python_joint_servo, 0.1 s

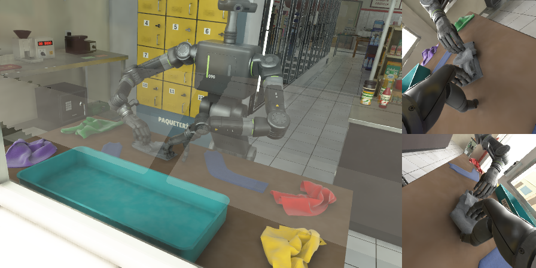R joints 27 60 -44 98 108 -59 -75, 372 -235 824, 2 20 -98, 8 98 20, 47, tips 15 16 124, 21 78 125, 4 78 125, -12 79 121, -28 80 109. L joints 53 27 -75 94 76 -53 -32, 397 -25 817, 0 -5 -100, -3 100 -5, 50, tips 15 -14 124, 21 -79 126, 4 -79 125, -13 -80 122, -28 -82 109. Torso joints 327. Base. Camera 1517 612 1463, -84 -40 -38, -46 88 9
right.servo_j([0.464, 1.051, -0.769, 1.711, 1.893, -1.028, -1.312])
right.gripper.move(0.047)
right.move_thumb(0.015, 0.016, 0.124)
right.move_index(0.021, 0.078, 0.125)
right.move_middle(0.004, 0.078, 0.125)
right.move_ring(-0.012, 0.079, 0.121)
right.move_little(-0.028, 0.080, 0.109)
left.servo_j([0.922, 0.465, -1.304, 1.641, 1.324, -0.929, -0.553])
left.gripper.move(0.050)
left.move_thumb(0.015, -0.014, 0.124)
left.move_index(0.021, -0.079, 0.126)
left.move_middle(0.004, -0.079, 0.125)
left.move_ring(-0.013, -0.080, 0.122)
left.move_little(-0.028, -0.082, 0.109)
torso.move(0.327)
base.move(0.000, 0.000, 0.000)

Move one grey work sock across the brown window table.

right.servo_j([0.457, 1.044, -0.770, 1.697, 1.894, -1.027, -1.326])
left.servo_j([0.913, 0.460, -1.306, 1.625, 1.323, -0.920, -0.567])
left.move_middle(0.004, -0.079, 0.126)
left.move_little(-0.027, -0.081, 0.109)
